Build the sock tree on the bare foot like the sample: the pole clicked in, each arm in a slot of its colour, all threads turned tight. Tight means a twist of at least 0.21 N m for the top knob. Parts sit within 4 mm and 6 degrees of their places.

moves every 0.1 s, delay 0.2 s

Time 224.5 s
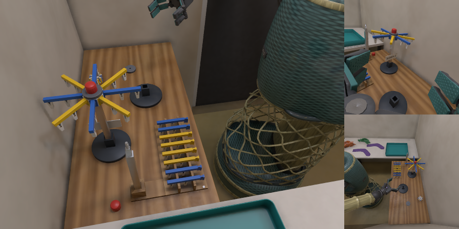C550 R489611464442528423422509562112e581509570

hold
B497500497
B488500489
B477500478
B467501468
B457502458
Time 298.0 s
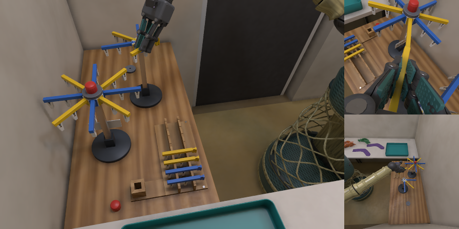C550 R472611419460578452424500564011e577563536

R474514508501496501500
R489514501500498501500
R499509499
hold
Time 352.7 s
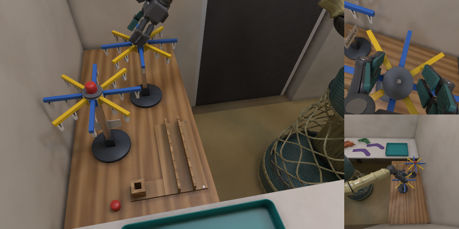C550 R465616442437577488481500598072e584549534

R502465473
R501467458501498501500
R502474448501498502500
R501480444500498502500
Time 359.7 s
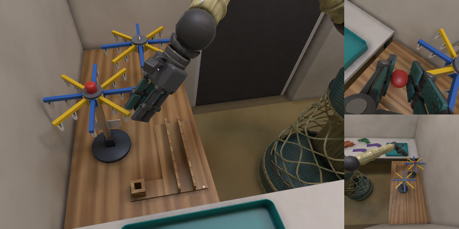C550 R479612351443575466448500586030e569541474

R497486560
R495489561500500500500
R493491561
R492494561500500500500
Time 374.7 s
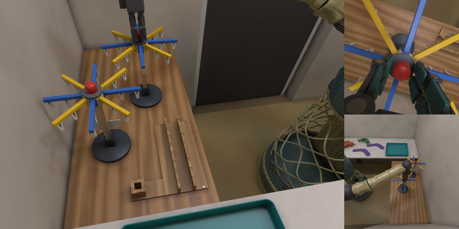C550 R467614443500600500519500402042e563569515

hold
hold
hold
R501499500500514500494
R501499500500536500500
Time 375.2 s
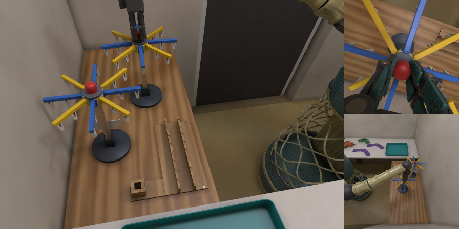C550 R467614443500600500519500402029e563569515

R501499499500548500500
R501499499500551500500
R501499499500552500500
R501499499500552500500
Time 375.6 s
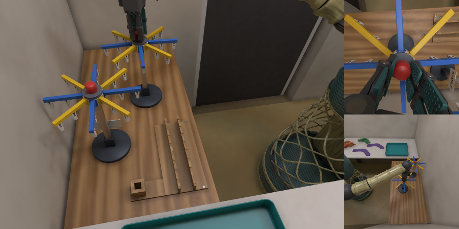C550 R467614443500600500474500403029e564567515

R500499499500552499500e503489495
R500499499500552499500
R501499498501552500500
R500499498501552499500
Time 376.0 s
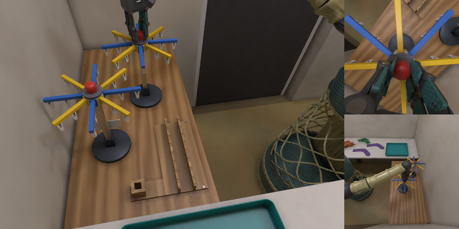C550 R467614443500600499418499442029e565563514

R500499499500552499500
R500499499500552500500
R500499499500550500500
R499499498500538500500
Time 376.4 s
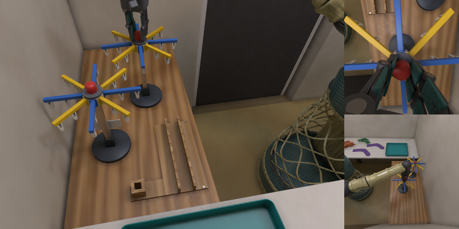C550 R467614443500600500404500528029e567559512

R499499498500524500500
R499499499500518500500
R500499499500517500500
R499499499500517500500
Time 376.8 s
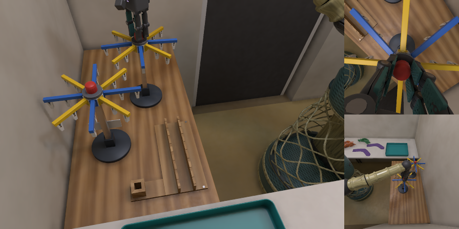C550 R467614443500600500435500576029e568556511

R499499499500518500500
R499499499500528500500
R499499499500542500500
R499499499500549500500
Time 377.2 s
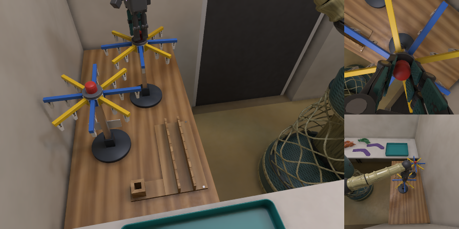C550 R467614443500600500454500589029e568554510

R499499499500551500500
R499499499500544500500
R499499499500531500500
R499499499500521500500
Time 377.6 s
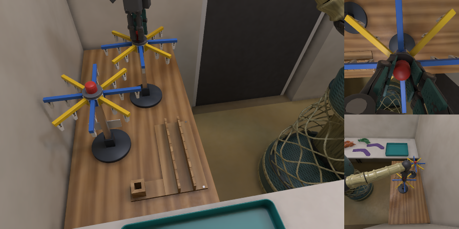C550 R468615443500600500516500599029e570550507

R499499500500518500500
R499499500500517500500
R499499500500517500500
R499499500500523500500e502492492
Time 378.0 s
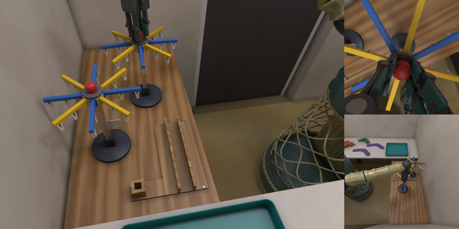C550 R467615443500600500561500579029e570548506

R499499500500536500500
R499499499501548499500
R499498500501553499500
R499498500500554500500
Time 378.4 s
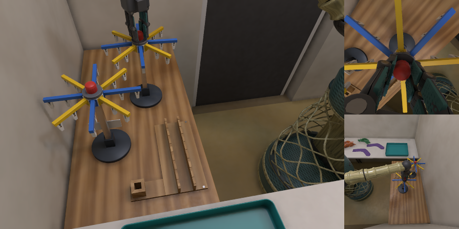C550 R467615443500600499587501550029e572545503

R500498500500554500500
R500498500500547499513
R500498500501526499500
R500498500501500500500
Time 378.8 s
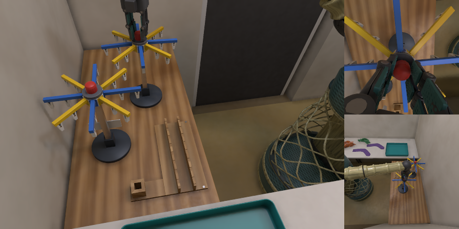C550 R467615443500600499596500471029e574539497

R500500499500473500500
R501501499500455500500
R500501500500448500500
R501500500500446500500
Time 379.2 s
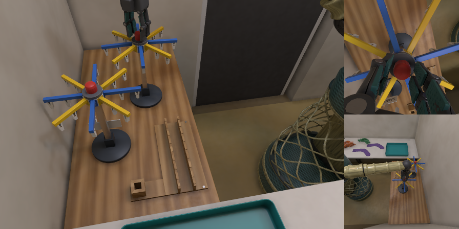C550 R467614443500600500591500459042e574539496

R501499500499445501500
R501499500499445501500
R500500500500447500500e496511508
R500501499500448500500
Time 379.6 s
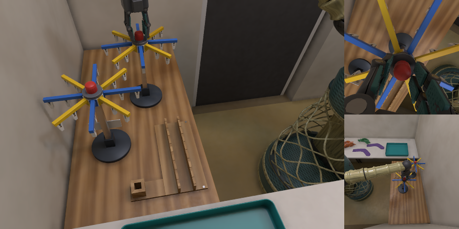C550 R467614443500600500593500536042e572545503

R501500499500448500500
R501499500500448500500
R500499499500448500500
R500500499499448501500
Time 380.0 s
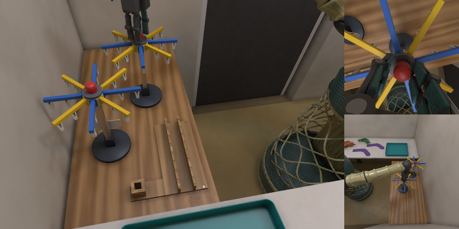C550 R467615443500600500528500596042e569550507

R501500499499448501500
R501499500500448500500
R500500499500448500500
R500500499500448500500
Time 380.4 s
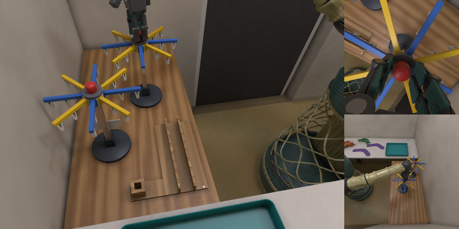C550 R467614443500600499451500587042e568555510

R501499500500448500500
R501500500500448500500
R501500499500448500500
R500499499499448501500
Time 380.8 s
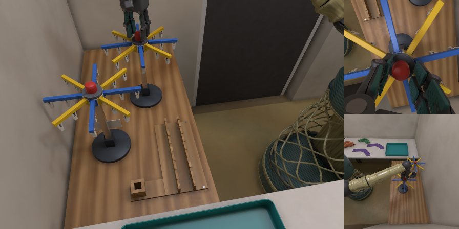C550 R467614443500600500403500526042e566560512

R501500499499448500500
R501500500500449500500
R500499499500449500500
R501499499500448501500
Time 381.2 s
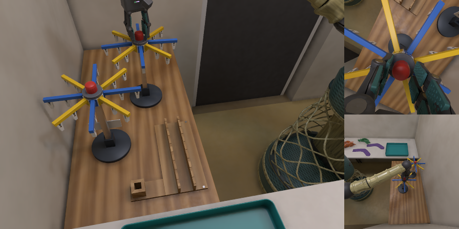C550 R467614443500600499414500449042e565564514

R501500500500448501500
R501499500500449500500
R500500499500455500500
R500500499500474500500
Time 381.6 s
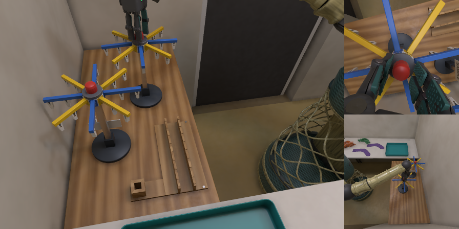C550 R467614443500600500476500403042e564567515

R501499499500492500500
R501498499500499500500
hold
R500500499500500500483
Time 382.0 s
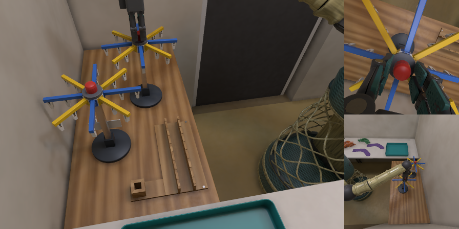C550 R467615443500600500519500402042e563569515

hold
hold
hold
R501499500500505500500
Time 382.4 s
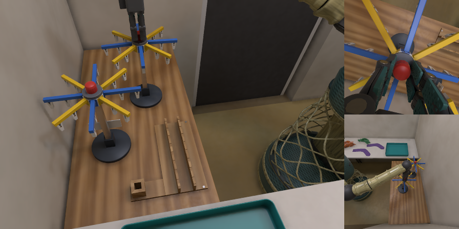C550 R467615443500600500519500402031e563569515

R501499500500524500494
R501499499500543500500
R501499499501551500500e503489497
R501499499501552500500
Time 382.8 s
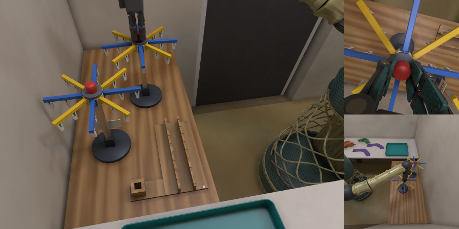C550 R467615443500600499503499400029e564569515

R501499499500552499500
R501499499500552499500
R501499499501552499500
R501499499501552499500
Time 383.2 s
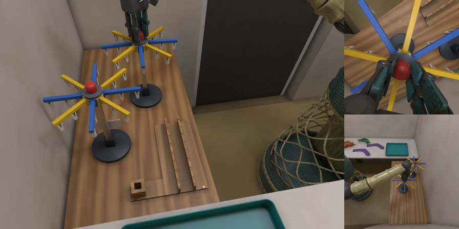C550 R467615443500600499431499427029e565565514

R500499499501552499500
R500499498500552499500
R500499498500552499500
R500499499500552499500
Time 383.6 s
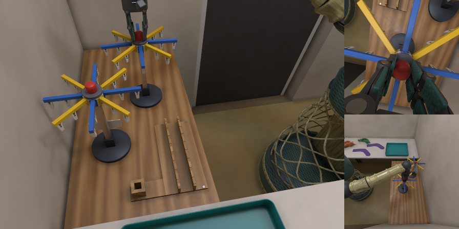C550 R467615443500600500401499488029e566561513

R500499499500552499500
R500499498500552499500
R499499498500553499500
R499499499500553500500
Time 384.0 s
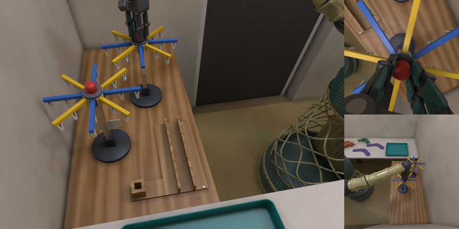C550 R467615443500600500422500563029e567557511

R499499499500552500500e505487492
R499499499500552500500
R499499499500552500500
R499499499500552500500
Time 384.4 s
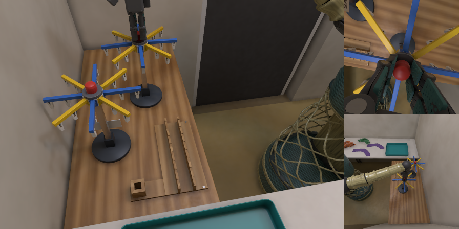C550 R468615443500600500501500600029e569552508

R499499499500552500500
R499499499501552500500
R499498500501552500500
R499498500501553500500
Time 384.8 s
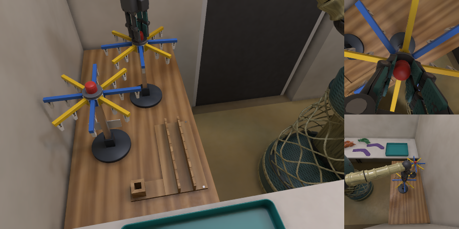C550 R468615443501600499565500576029e571547505

R499498500501554500500
R499498500501555500500
R500498500501551500513e506485483
R500498500500531500500
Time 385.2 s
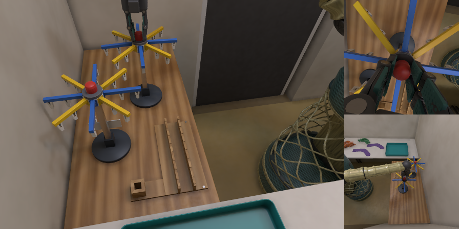C550 R467615443500600499600500495029e573542500

R500498500500505500500
R500500500500478500500
R500501499500457500500
R500500500500448500500
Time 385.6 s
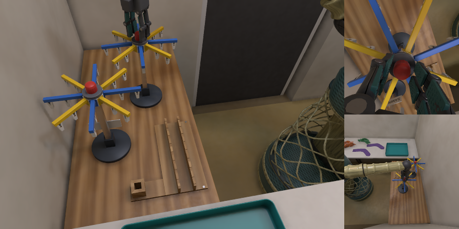C550 R467614443500600499588500452042e574538496

R501499500500446501500
R501500500500447501500
R501500499500448500500
R500500499500448500500
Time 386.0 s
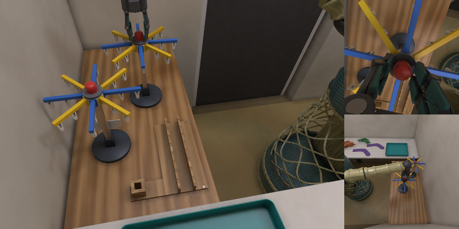C550 R467615443500600500599500512042e572543502

R500500499500448500500
R501499500500448500500
R501500500499448501500e497509507
R501500499499448501500
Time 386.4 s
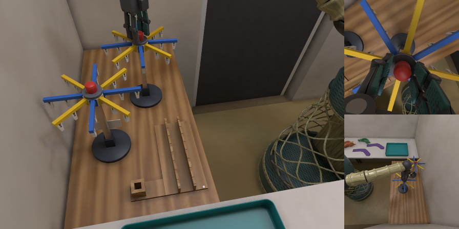C550 R467615443500600500552500585042e570549506

R501499500500448500500
R500500500500448500500
R500500499500448500500
R500499499500448500500
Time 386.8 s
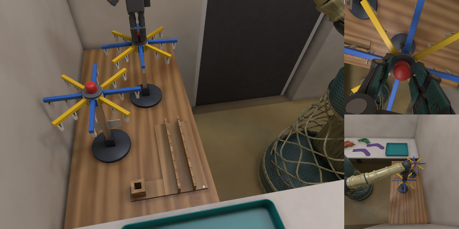C550 R467614443500600500475500597042e568554509

R501500499500448500500
R501500500499448501500
R501500500499448501500
R500500500500448500500
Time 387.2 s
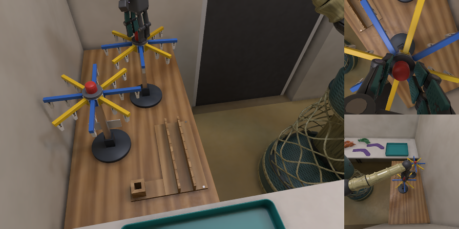C550 R467615443500600500413500550042e567559511

R500499499500448500500
R501499499500448500500
R501500500500449500500
R500499499500448500500
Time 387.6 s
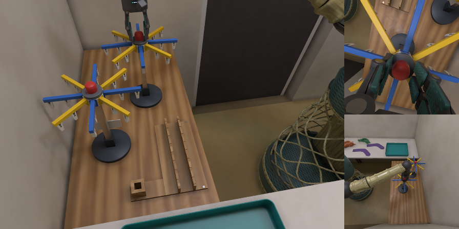C550 R467615443500600499404500472042e565563513

R500500499500448500500
R501500499500448501500
R501499499499449501500
R501499500500452500500
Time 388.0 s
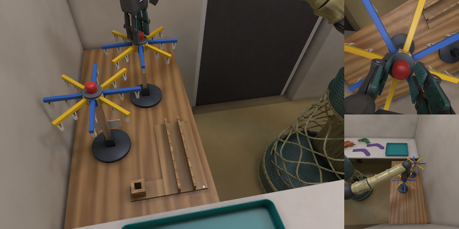C550 R467615443500600500444500417042e564566514

R500500500500468500500
R500500499500487500500e498505501
hold
hold
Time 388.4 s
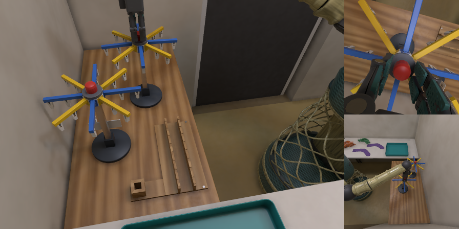C550 R467615443500600500517500401042e563569515

hold
hold
R501499499500500500482
hold
hold
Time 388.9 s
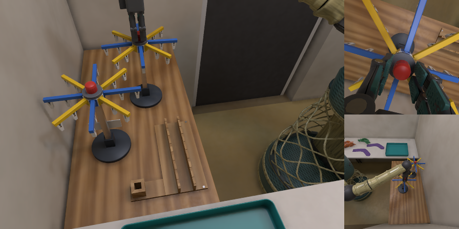C550 R467615443500600500519500402042e563570515

hold
R501500499500509500500e502495499
R501500499500529500494
R501500499500545500500
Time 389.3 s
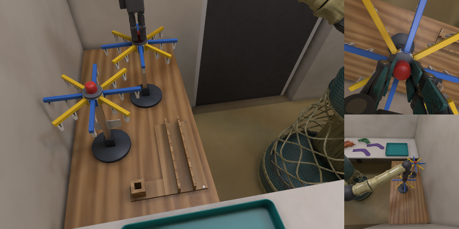C550 R467615443500600500519500402029e563570515

R500500499500551500500
R501500499500552499500
R501500499500552499500
R500500499501550500500
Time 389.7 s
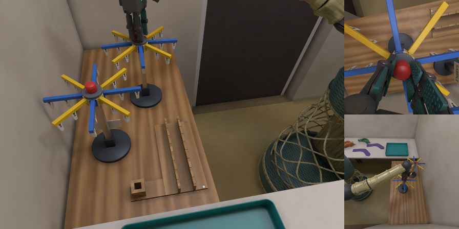C550 R467615443500600500461499408029e564567515

R500500499501538500500
R500500499500524499500
R500500499500518499500
R500500498500517500500
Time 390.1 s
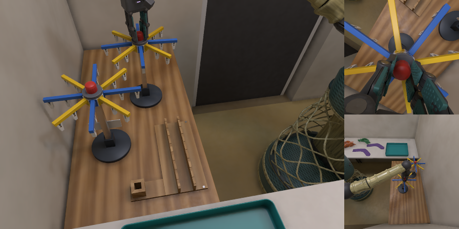C550 R467615443499600500411499455029e565564514

R500499498500517500500
R500499498500517500500
R500500498500526500500
R500500498500541500500
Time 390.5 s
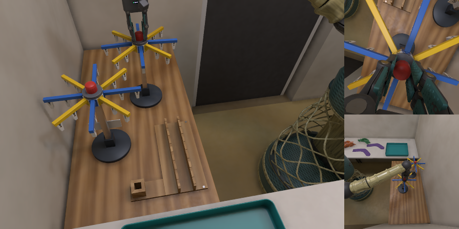C550 R467615443500600500402500480029e565563513

R500500498500550500500
R499500499500552499500
R499500499500545499500
R499499499500532500500
